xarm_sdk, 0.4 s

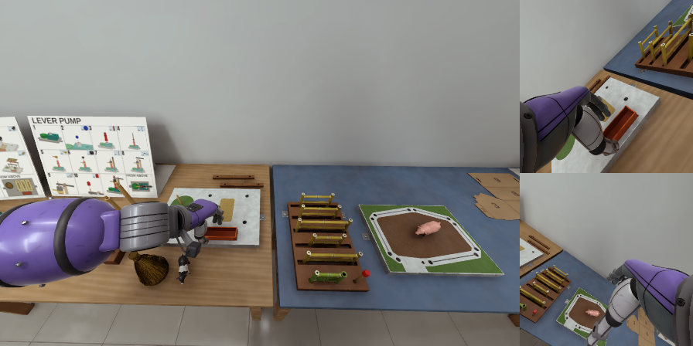R 274 -400 471, 0 0 -100, 100 0 0, 96, tips 15 -12 123, 21 106 124, 4 106 125, -13 107 122. L 391 137 91, 0 -1 -100, -94 34 0, 46, tips 15 -16 124, 24 -78 126, 7 -77 125, -10 -40 66. Base. Head 0 45. Camera 155 0 549, 71 0 -70, 0 -100 0
right.set_servo_cartesian([273.8, -400.3, 471.2, 179.9, -0.2, 90.0])
right.set_gripper_position(850)
right.move_thumb(14.9, -12.0, 123.1)
right.move_index(21.1, 105.6, 124.2)
right.move_middle(3.9, 106.3, 125.3)
right.move_ring(-12.6, 106.7, 121.6)
left.set_servo_cartesian([390.6, 137.4, 90.6, -180.0, -0.6, -110.0])
left.set_gripper_position(412)
left.move_thumb(15.4, -15.7, 124.4)
left.move_index(23.6, -77.5, 125.7)
left.move_middle(6.5, -76.9, 125.1)
left.move_ring(-9.7, -40.3, 66.0)
base.move(0.0, 0.0, 0.0)
head.move(0.1, 44.7)

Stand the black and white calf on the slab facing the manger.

right.set_servo_cartesian([273.7, -400.3, 471.1, 179.9, -0.2, 90.0])
left.set_servo_cartesian([361.2, 164.9, 95.3, -180.0, -0.5, -127.6])
left.set_gripper_position(413)
left.move_thumb(15.4, -15.2, 124.4)
left.move_index(23.6, -77.7, 125.8)
left.move_ring(-9.8, -40.2, 66.1)
base.move(-0.1, 0.0, 0.0)
